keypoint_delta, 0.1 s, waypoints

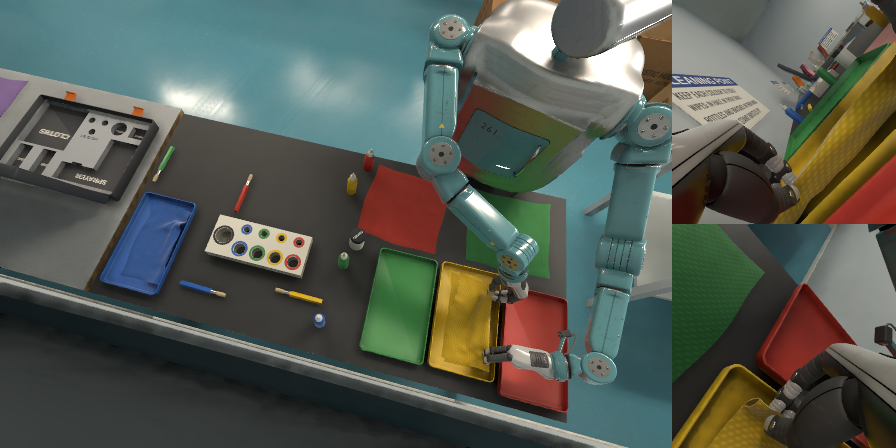R 455 965 196, -34 94 -7, 84 27 -46, 0, tips 17 41 122, 21 56 124, 5 53 125. L 418 965 26, -52 85 -4, 84 51 -18, 0, tips 16 -48 121, 21 -60 125, 4 -56 123. Base. Camera 1003, 1 92 38, 100 -2 0

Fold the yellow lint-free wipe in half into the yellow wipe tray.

R496503501497499503504501499t500511496i500493497m500495497 L495502502503502499502502499t500492496i499510496m500500500 B500500500
